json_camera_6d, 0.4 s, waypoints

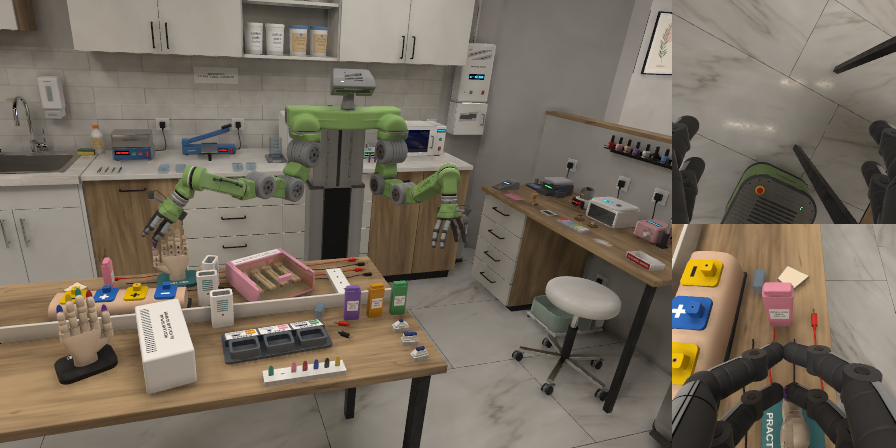R -630 39 1529, -64 76 10, -30 -37 88, 0, tips 19 -6 146, 18 7 146, -18 8 147, -18 -8 147. L 434 69 1726, 4 99 13, -74 12 -66, 126, tips 18 74 147, 18 -74 147, -18 -74 147, -18 74 147. Base. Camera 836, 5 -92 -38
{"right": {"position": [-0.630, 0.039, 1.529], "rotation": [-0.709, -0.534, -0.461, -0.297, -0.367, 0.881], "gripper": 0.000, "thumb": [0.019, -0.006, 0.146], "index": [0.018, 0.007, 0.146], "middle": [-0.018, 0.008, 0.147], "ring": [-0.018, -0.008, 0.147]}, "left": {"position": [0.434, 0.069, 1.726], "rotation": [0.670, 0.070, -0.739, -0.741, 0.121, -0.660], "gripper": 0.126, "thumb": [0.018, 0.074, 0.147], "index": [0.018, -0.074, 0.147], "middle": [-0.018, -0.074, 0.147], "ring": [-0.018, 0.074, 0.147]}, "base": [0.000, 0.000, 0.000]}

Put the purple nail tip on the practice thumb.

{"right": {"position": [-0.630, 0.043, 1.531], "rotation": [-0.709, -0.534, -0.461, -0.297, -0.367, 0.882], "gripper": 0.000, "thumb": [0.019, -0.005, 0.145], "index": [0.018, 0.003, 0.144], "middle": [-0.018, 0.002, 0.144], "ring": [-0.018, -0.002, 0.144]}, "left": {"position": [0.434, 0.069, 1.726], "rotation": [0.670, 0.071, -0.739, -0.741, 0.120, -0.660], "gripper": 0.126, "thumb": [0.018, 0.074, 0.147], "index": [0.018, -0.074, 0.147], "middle": [-0.018, -0.074, 0.147], "ring": [-0.018, 0.074, 0.147]}, "base": [0.000, 0.000, 0.000]}
